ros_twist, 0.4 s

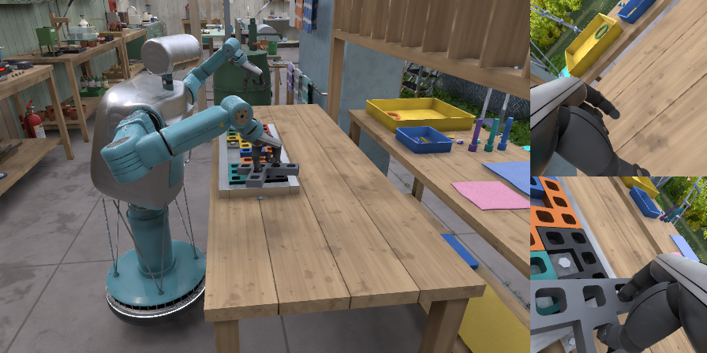R 541 -331 937, 0 0 -100, 77 64 0, 16, tips 15 25 124, 16 68 125, 6 45 63. L 418 459 990, 0 0 -100, -98 -18 0, 50, tips 15 -2 125, 15 -91 126, 6 -44 74. Base. Camera 617 -1266 1380, -8 89 -44, 100 9 -1

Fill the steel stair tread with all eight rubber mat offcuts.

right_twist: {linear: {x: -0.069, y: 0.144, z: 0.002}, angular: {x: 0.00, y: -0.02, z: 1.10}}
right_gripper: {position: 0.002}
right_thumb: {thumb_x: 0.000, thumb_y: 0.000, thumb_z: 0.000}
right_index: {index_x: 0.000, index_y: 0.000, index_z: 0.000}
right_middle: {middle_x: 0.000, middle_y: 0.000, middle_z: 0.000}
left_twist: {linear: {x: 0.000, y: 0.000, z: 0.000}, angular: {x: 0.00, y: 0.00, z: 0.00}}
left_gripper: {position: 0.050}
left_thumb: {thumb_x: 0.000, thumb_y: 0.000, thumb_z: 0.000}
left_index: {index_x: 0.000, index_y: 0.000, index_z: 0.000}
left_middle: {middle_x: 0.000, middle_y: 0.000, middle_z: 0.000}
cmd_vel: {linear: {x: 0.000, y: 0.000}, angular: {z: 0.000}}
